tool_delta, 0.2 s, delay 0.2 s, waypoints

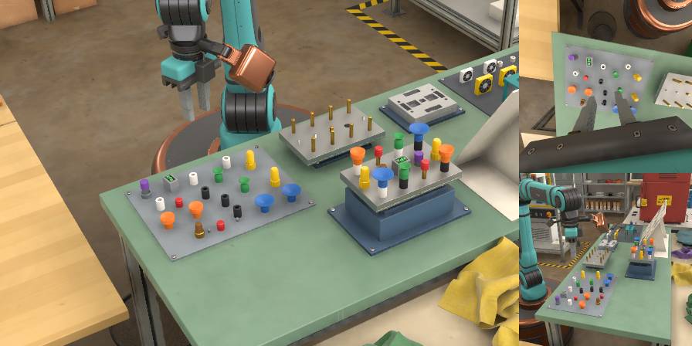R -170 877 1379, 0 100 0, 63 0 78, 33. Camera 1068, -4 60 80, 100 6 0

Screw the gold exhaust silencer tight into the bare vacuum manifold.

R486480515499500501500
